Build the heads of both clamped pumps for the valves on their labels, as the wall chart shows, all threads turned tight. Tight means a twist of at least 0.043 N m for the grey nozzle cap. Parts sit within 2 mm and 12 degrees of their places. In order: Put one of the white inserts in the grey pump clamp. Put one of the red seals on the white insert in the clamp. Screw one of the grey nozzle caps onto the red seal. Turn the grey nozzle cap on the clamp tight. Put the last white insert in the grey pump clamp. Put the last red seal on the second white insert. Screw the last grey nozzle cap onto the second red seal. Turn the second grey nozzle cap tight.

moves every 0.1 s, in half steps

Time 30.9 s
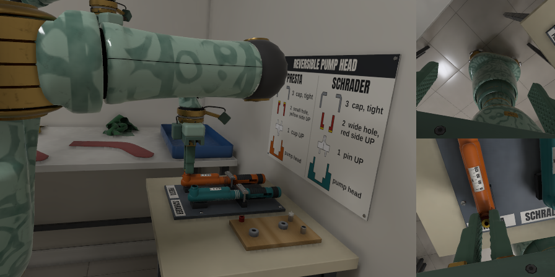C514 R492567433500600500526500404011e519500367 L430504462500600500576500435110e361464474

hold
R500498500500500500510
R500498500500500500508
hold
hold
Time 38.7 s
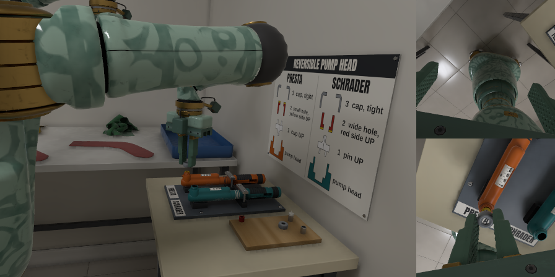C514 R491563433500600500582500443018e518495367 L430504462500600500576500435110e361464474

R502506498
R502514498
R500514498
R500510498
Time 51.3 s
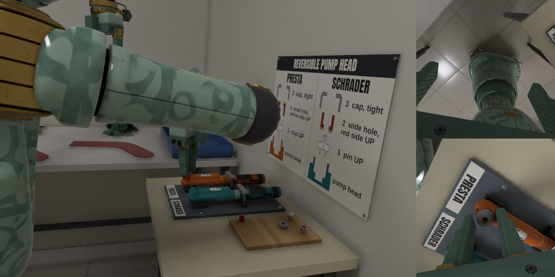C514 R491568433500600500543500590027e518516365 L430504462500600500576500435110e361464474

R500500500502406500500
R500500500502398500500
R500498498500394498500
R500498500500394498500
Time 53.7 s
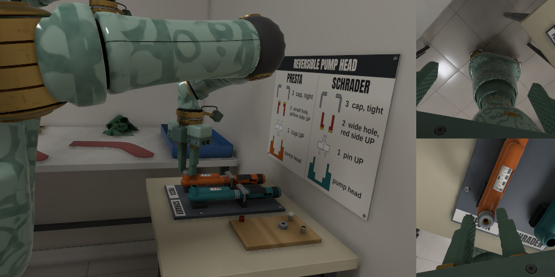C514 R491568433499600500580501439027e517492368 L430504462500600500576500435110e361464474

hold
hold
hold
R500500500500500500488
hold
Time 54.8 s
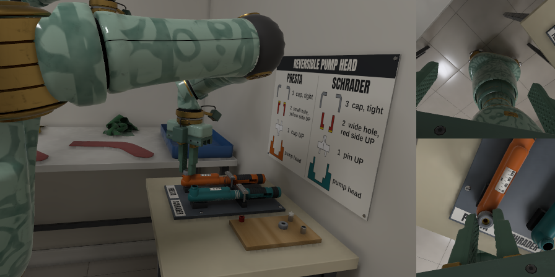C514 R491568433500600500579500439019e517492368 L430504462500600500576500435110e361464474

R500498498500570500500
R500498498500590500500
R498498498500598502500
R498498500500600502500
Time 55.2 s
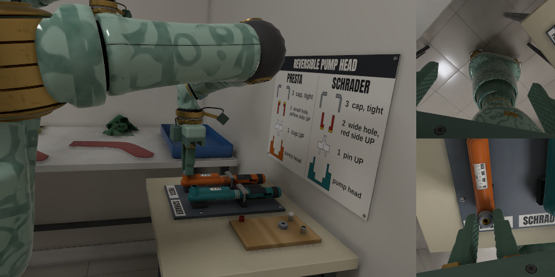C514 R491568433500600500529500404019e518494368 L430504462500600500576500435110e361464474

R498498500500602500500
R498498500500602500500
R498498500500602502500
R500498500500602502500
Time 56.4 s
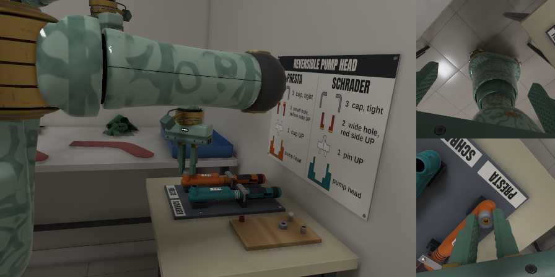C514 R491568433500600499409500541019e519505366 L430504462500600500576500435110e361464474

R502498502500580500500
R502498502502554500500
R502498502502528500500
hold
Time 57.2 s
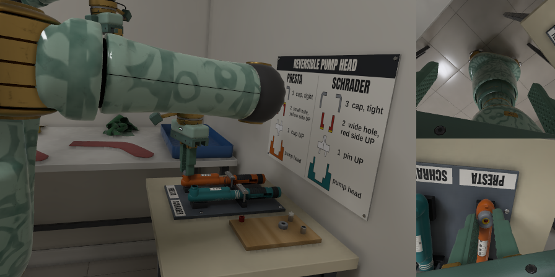C514 R491568433499600500449500586019e519509366 L430504462500600500576500435110e361464474

R502498500500590498500
R502498500500582498500
R502498500500560500500
R500498500500532500500
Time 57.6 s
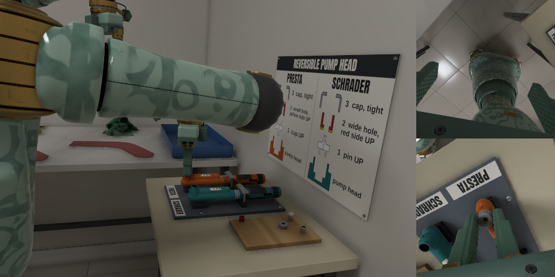C514 R491568433500600500504500600019e518512366 L430504462500600500576500435110e361464474

hold
hold
R500498500500500500510
R500498500502500500509
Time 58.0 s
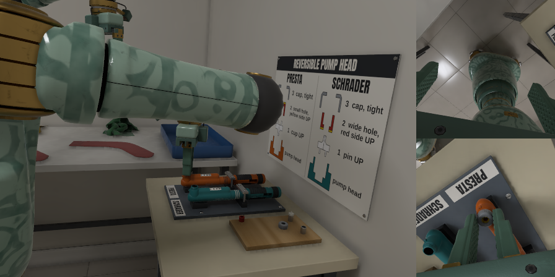C514 R491568433500600499508501600020e518512366 L430504462500600500576500435110e361464474

hold
R498500498500500500500
hold
R500498498
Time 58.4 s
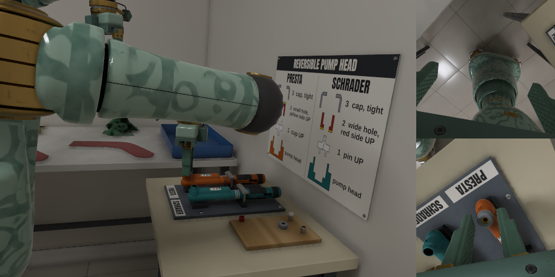C514 R491568433500600500508500600028e518513366 L430504462500600500576500435110e361464474

R500494500
R500488500
R502484498500500500480
R509482492500502500500
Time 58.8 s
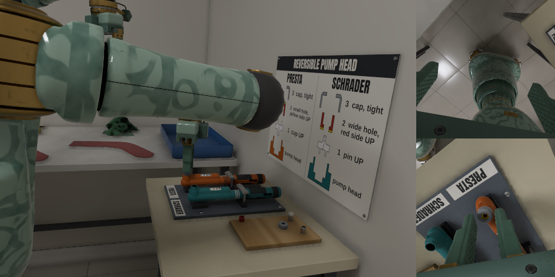C514 R492565433500600500509500600008e519511366 L430504462500600500576500435110e361464474

R522480486500506500500
R540480475500512500500
R559484465500516500500
R575492456500520500500
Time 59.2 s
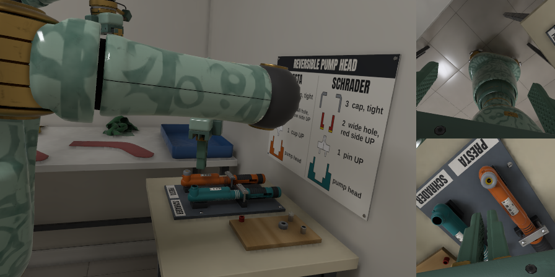C514 R502562427500600500518500598006e522509359 L430504462500600500576500435110e361464474

R585498450500522500500
R588500448500522500500
R592500447500524500500
R590504447500524500500
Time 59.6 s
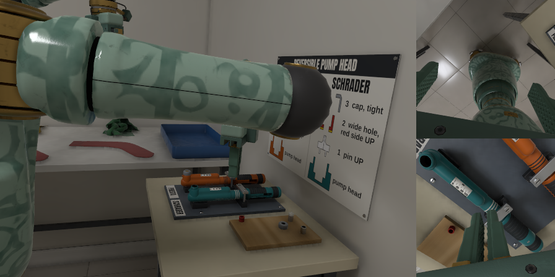C514 R519562417500600501533500594006e527508345 L430504462500600500576500435110e361464474

R588510448500522500500
R587516450498522498500
R585522452498524498500
R574526456500520500500
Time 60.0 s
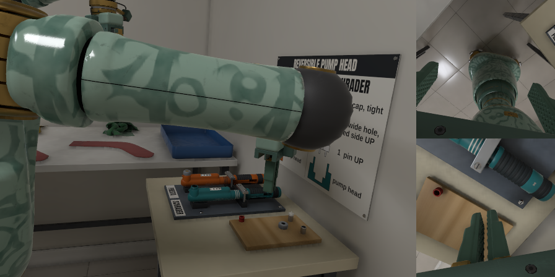C514 R540566405500600500551500586006e529509334 L430504462500600500576500435110e361464474

R560524463500516500500
R544516474500512498500
R526510485500508498500
R511504494
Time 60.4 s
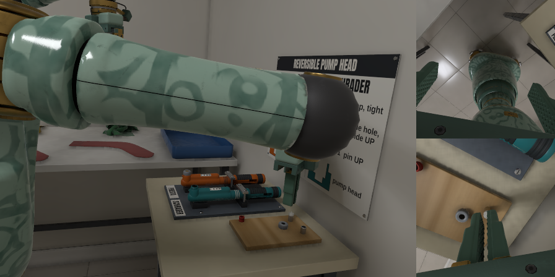C514 R549570400500600500557500582006e529511330 L430504462500600500576500435110e361464474

hold
hold
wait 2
R500506500
R500514500
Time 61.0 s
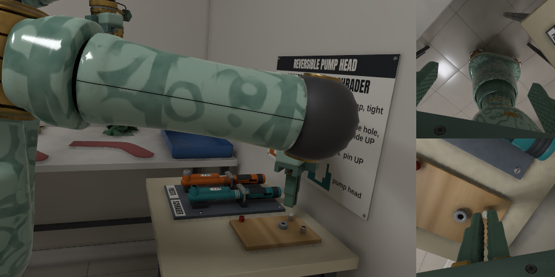C514 R549571400500600500557500582006e529511330 L430504462500600500576500435110e361464474

R498520500
R498520500
R500516500
R500508500
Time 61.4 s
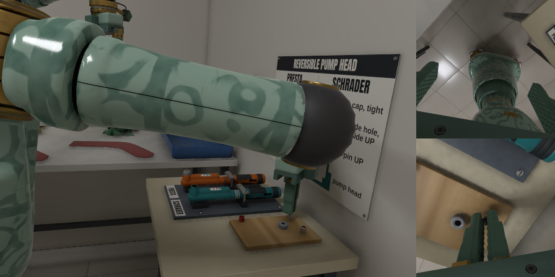C514 R549575400500600500557500582006e529513331 L430504462500600500576500435110e361464474

R498504500
hold
hold
R500500498500500500497
hold
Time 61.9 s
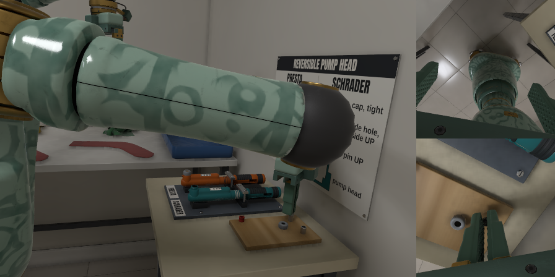C514 R549575400500600500557500582001e529513331 L430504462500600500576500435110e361464474

hold
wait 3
R498498500
R498494500
R500488500
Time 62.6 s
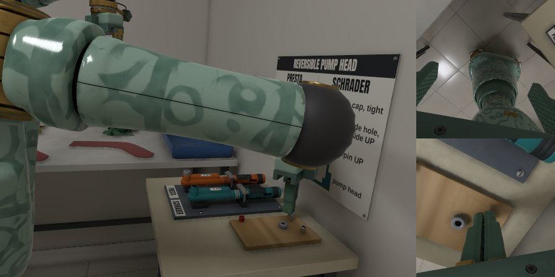C514 R549575400500600500557500582001e529513331 L430504462500600500576500435110e361464474

R496482499
R484478503
R470474505
R447472511
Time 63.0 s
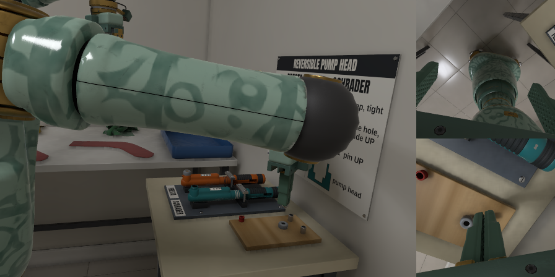C514 R544570401500600500558500582001e529511330 L430504462500600500576500435110e361464474

R427472515
R412474518
R402474520
R396478523
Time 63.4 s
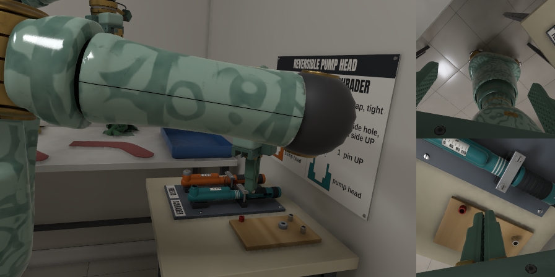C514 R525564405501600500558500582001e529510332 L430504462500600500576500435110e361464474

R394482523
R398490522
R406496519
R420504516
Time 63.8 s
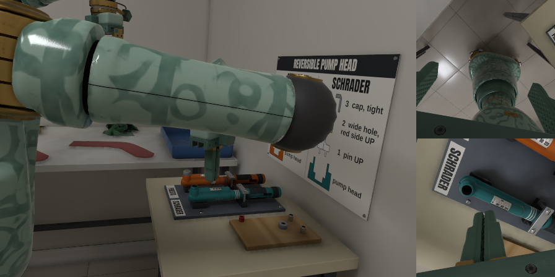C514 R504563410501600500558500582001e528512341 L430504462500600500576500435110e361464474

R437508513
R459508507
R476508504
hold
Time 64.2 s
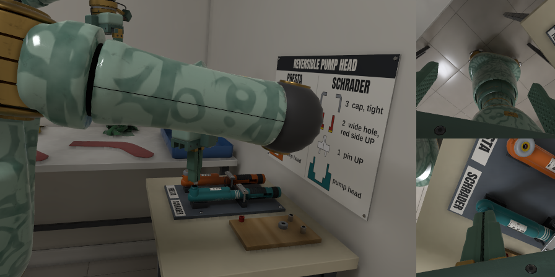C514 R496564412500600500558500582001e526514346 L430504462500600500576500435110e361464474

hold
hold
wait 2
R498500500
R496502501
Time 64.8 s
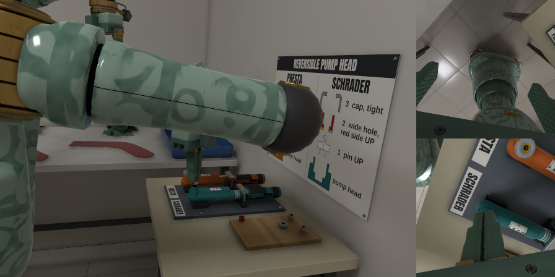C514 R496565412500600500557500582001e526514346 L430504462500600500576500435110e361464474

R498504500
R500506500
R500506498
R498504498
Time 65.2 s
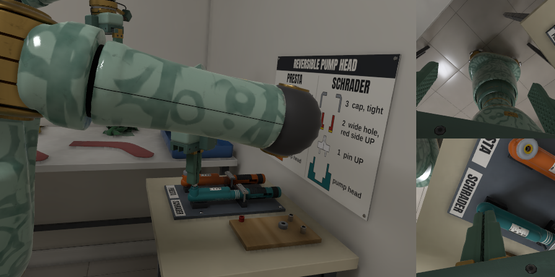C514 R495566412500600500557500582001e526515346 L430504462500600500576500435110e361464474

R500504500
R500504500
R500504500
R498504498
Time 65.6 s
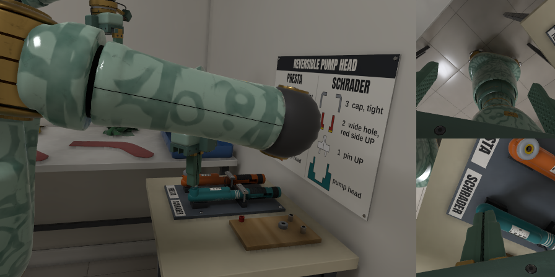C514 R496567412500600500557500582001e526516346 L430504462500600500576500435110e361464474

R498504498
R500504500
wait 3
R500500498
R500498498
hold
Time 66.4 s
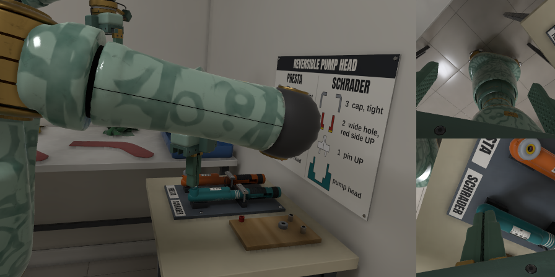C514 R495567412500600500557500582001e526516346 L430505462500600500576500435110e361464474

hold
hold
hold
hold
R500498500
hold
hold
R500498498
hold
hold
hold
hold
R500500500
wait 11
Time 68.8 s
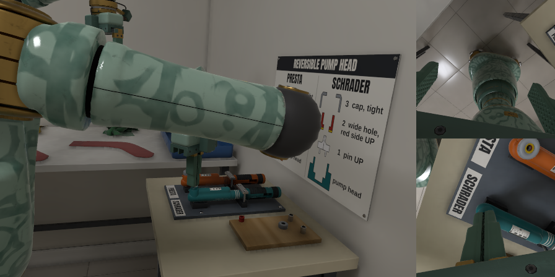C514 R496567412500600500557500582001e526516346 L430504462500600500576500435110e361464474

hold
hold
hold
R498500500
hold
hold
hold
hold
R500498498
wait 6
R500498500500500500515
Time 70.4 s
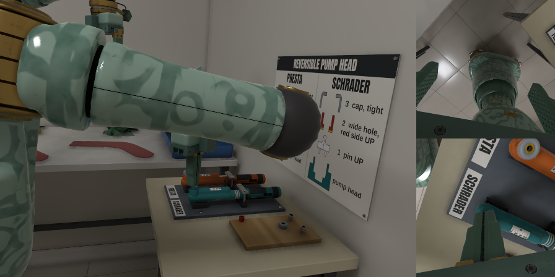C514 R496567412500600500557500582001e526516346 L430504462500600500576500435110e361464474

hold
hold
hold
R498498498
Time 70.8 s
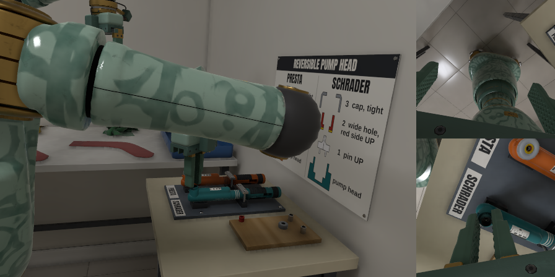C514 R496567412500600500557500582016e526516346 L430504462500600500576500435110e361464474

R498496498
R500492498
R500486500
R506482497500504500503
